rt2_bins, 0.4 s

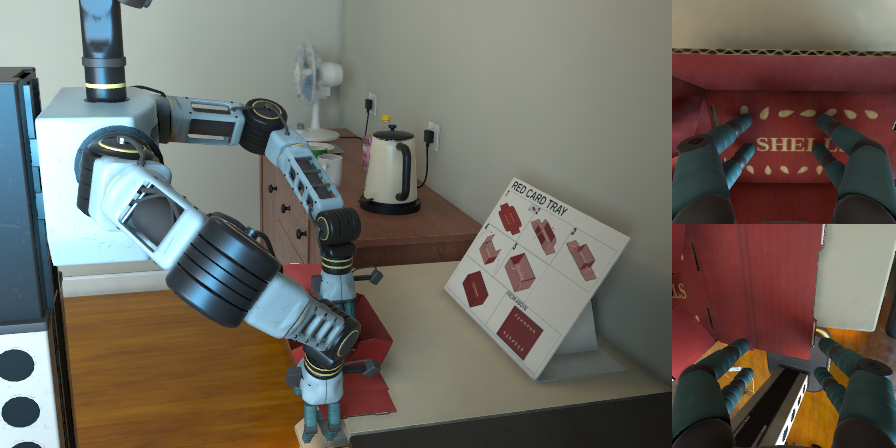R 349 -198 3, 1 45 -89, -2 -89 -45, 71, tips 18 -43 131, 19 44 131, -19 43 132, -19 -43 132. L 445 38 17, 0 0 -100, -2 -100 0, 66, tips 19 41 131, 19 -41 131, -19 -41 131, -19 40 131. Base. Camera 121 -1181 658, 24 92 -31, 97 -25 3

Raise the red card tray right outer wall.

0 128 137 152 128 128 128 93 128 128 128 128 128 128 128 128 128 128 128 128 128 128 127 128 128 128 103 128 128 128 128 128 128 128 128 128 128 128 128 128 128 128
